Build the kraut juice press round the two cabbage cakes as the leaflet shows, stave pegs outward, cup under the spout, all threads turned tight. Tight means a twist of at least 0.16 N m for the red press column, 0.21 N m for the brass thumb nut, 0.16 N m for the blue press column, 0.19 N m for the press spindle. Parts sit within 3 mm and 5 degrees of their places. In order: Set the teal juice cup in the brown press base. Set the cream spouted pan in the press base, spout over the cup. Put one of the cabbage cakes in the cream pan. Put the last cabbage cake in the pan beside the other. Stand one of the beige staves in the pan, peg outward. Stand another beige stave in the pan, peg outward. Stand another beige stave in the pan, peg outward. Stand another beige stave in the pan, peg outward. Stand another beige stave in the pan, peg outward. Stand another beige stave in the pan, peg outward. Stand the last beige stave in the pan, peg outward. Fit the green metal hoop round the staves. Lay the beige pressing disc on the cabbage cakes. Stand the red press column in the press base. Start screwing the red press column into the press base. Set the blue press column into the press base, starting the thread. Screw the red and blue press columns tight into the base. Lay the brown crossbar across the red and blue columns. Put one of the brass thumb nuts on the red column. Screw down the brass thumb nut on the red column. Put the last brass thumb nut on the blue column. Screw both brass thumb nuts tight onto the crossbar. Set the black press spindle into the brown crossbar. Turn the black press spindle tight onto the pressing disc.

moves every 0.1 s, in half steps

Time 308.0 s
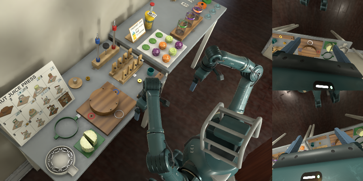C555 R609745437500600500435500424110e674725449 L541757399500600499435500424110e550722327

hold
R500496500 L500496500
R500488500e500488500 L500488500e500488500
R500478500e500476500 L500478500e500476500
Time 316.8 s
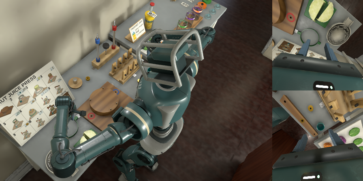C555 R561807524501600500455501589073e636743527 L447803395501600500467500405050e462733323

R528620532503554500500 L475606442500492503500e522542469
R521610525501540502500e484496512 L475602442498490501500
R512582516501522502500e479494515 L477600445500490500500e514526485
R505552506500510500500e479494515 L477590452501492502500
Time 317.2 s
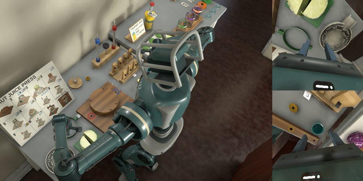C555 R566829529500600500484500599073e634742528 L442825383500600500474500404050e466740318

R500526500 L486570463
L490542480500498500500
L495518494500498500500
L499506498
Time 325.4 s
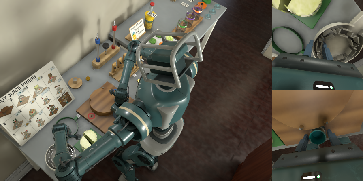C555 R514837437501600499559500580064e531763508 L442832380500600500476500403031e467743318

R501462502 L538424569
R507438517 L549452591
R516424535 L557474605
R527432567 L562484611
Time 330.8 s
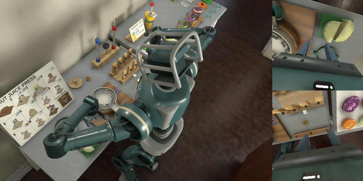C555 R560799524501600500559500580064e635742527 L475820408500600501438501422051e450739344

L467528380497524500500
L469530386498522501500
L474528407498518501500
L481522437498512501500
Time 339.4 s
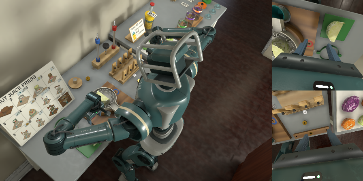C555 R560799524501600500559500580064e635741527 L479817415500600501437501422064e450742345

L485550412
L488540437500502500500
L493528460
L497514482
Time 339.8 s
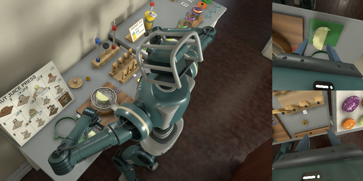C555 R560799524501600500559500580064e635741527 L476827398500600501435501424064e457745329

hold
hold
L500502500
L500506500
L503516500
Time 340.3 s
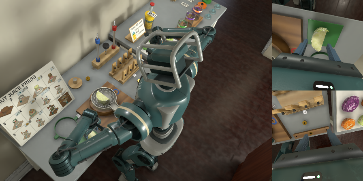C555 R560799524501600500559500580064e635741527 L476827397500600501435500424064e458745329

L503526500
L503534500e490506517
L501534502
L500524500
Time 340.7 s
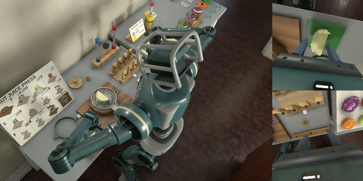C555 R560799524501600500559500580064e635741527 L476834397500600500435500424064e456747332

L502512499
L500504500
hold
hold
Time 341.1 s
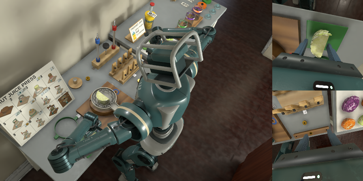C555 R560799524501600500559500580064e635741527 L477836397500600500435500424064e456748333

L500500500500500500471
hold
hold
hold
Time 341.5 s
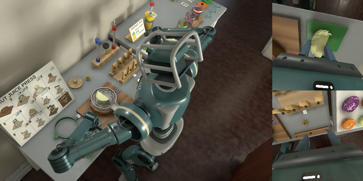C555 R560799524501600500559500580064e635741527 L477836397500600500435500424041e456748333

hold
hold
hold
hold
L500486503
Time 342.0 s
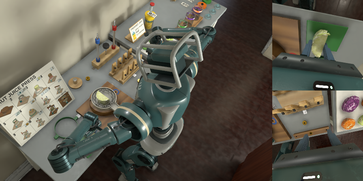C555 R560799524501600500559500580064e635741527 L477836397500600500435500424036e456748333

L502466509
L506440528
L512422551500498500500
L519416573
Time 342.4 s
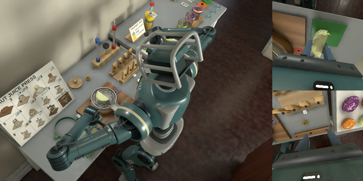C555 R560799524501600500559500580064e635741527 L478825403500600501436500423036e454745336

L522416588500498500500
Re498500501 L523418592500498500500e463460609
L524420594500496500500e473454612
L525428595e483462612
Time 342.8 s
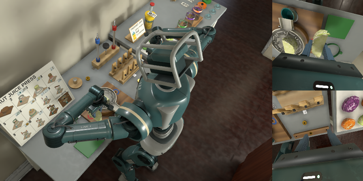C555 R560799524501600500559500580064e635741527 L483807422500600500437500422036e446737358

L524440601500498500500e492468615
L526462610500498500500e500476619
L528480616502498499500e512490625
L529500610502498499500e518500613
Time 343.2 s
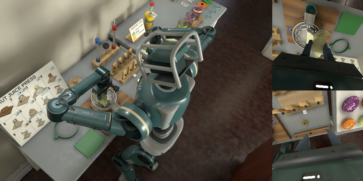C555 R560799524501600500559500580064e635741527 L488798445500600500439499421036e446732383

L525516598502496499500
L516540570
L508556541
L502554516
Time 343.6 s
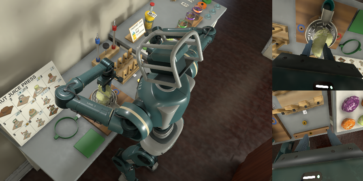C555 R560799524501600500559500580064e635741527 L492805461500600500440500420036e450736399

L498540504
L499520498
hold
hold
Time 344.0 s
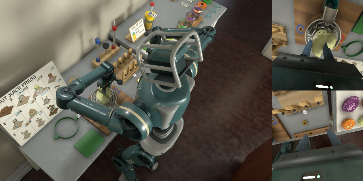C555 R560799524501600500559500580064e635741527 L492811461500600500440500420036e450739400

hold
L498500501
L498504501
L500508500
L499512498
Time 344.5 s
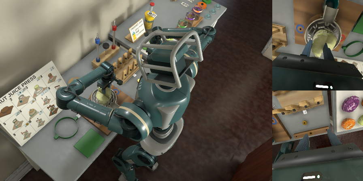C555 R560799524501600500559500580064e635741527 L492812461500600500440500420036e450740400

L500512500
L501512502
L504510505
L504508505
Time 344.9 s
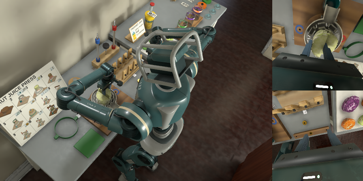C555 R560799524501600500559500580064e635741527 L493814461500600500440500420036e451741401

L504508505
L504510502
L503514500
L500516500
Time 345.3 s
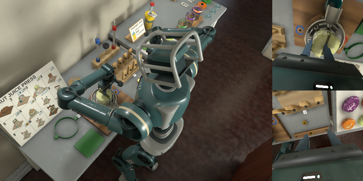C555 R560799524501600500559500580064e635741527 L493816462500600500440500420036e451743402

L498514501
L500508500
hold
hold
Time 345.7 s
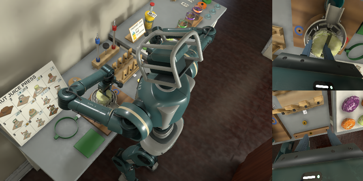C555 R560799524501600500559500580064e635741527 L493819462500600500440500420036e451744402

hold
L500500500500500500508
hold
hold
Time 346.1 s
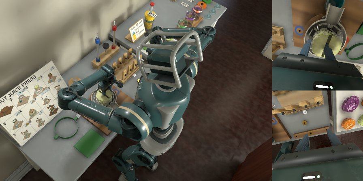C555 R560799524501600500559500580064e635741527 L493819462500600500440500420044e451744402

hold
L499498498
L500492500
L500482500
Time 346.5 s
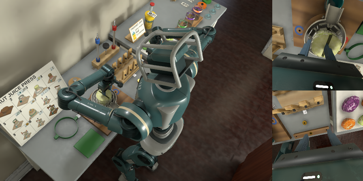C555 R560799524501600500559500580064e635741527 L493818462500600500440500420044e451743402

L500472500
L500472500
L500478500
L499488498500500500540
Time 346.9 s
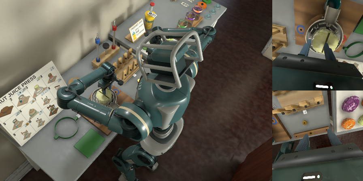C555 R560799524501600500559500580064e635741527 L493813462500600500440500420046e451741401

L496494495500500500540
L493498490500500500540
L489500485500500500540
L487502482498500501538
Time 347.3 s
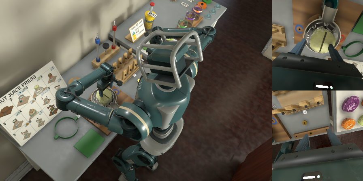C555 R560799524501600500559500580064e635741527 L492812460500600500440500420082e450740399

L486500481
L488500484500500500500
L492500489
L495500494
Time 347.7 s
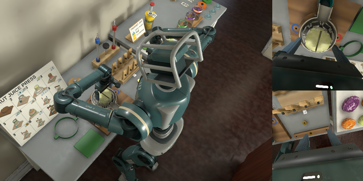C555 R560799524501600500559500580064e635741527 L489812457500600500440500420106e449740395

hold
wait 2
L500502500
L498506501
L498514501
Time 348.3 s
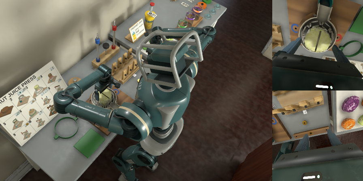C555 R560799524501600500559500580064e635741527 L489813456500600500440500420106e449740395

L500522500
L502530499
L500532500
L500526500
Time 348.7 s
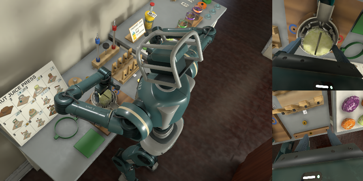C555 R560799524501600500559500580064e635741527 L489818456500600500440500420106e449743396

L500516500
L500508500
hold
hold
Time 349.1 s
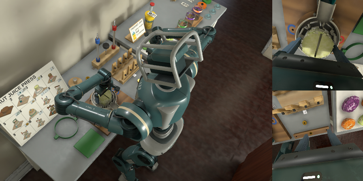C555 R560799524501600500559500580064e635741527 L489821456500600500440500420106e449745396

L500500500500500500481
hold
hold
hold
